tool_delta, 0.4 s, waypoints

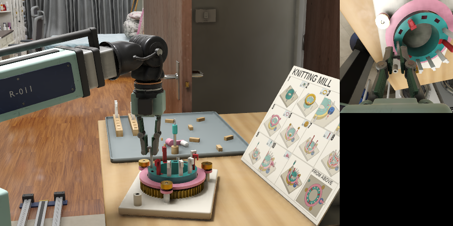R -51 364 1115, 0 100 0, 99 0 -15, 12. Base. Camera 479, 0 24 97, 100 1 0

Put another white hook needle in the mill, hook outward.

R500500512500500500488 B500500500
